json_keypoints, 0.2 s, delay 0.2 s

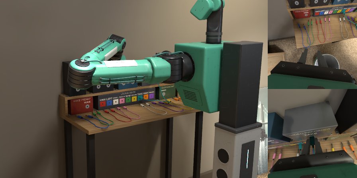R 759 -190 166, 64 0 -77, 0 -100 0, 17. L 435 322 284, 43 -16 -89, -35 -94 0, 34. Base. Camera -1108 1250 632, 80 -55 -22, -57 -82 1
{"right": {"points": [681.8, -190.1, 258.2, 758.9, -171.9, 166.2, 758.8, -208.5, 166.2]}, "left": {"points": [383.4, 341.0, 390.9, 426.1, 297.1, 284.3, 444.7, 347.5, 284.5]}, "base": [0.0, 0.0, 0.000]}

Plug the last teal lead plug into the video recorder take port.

{"right": {"points": [674.8, -189.5, 265.0, 752.1, -162.2, 173.2, 751.9, -217.1, 173.1]}, "left": {"points": [414.7, 331.8, 364.9, 461.3, 288.5, 259.7, 478.6, 339.4, 260.1]}, "base": [-0.6, 0.0, -0.001]}
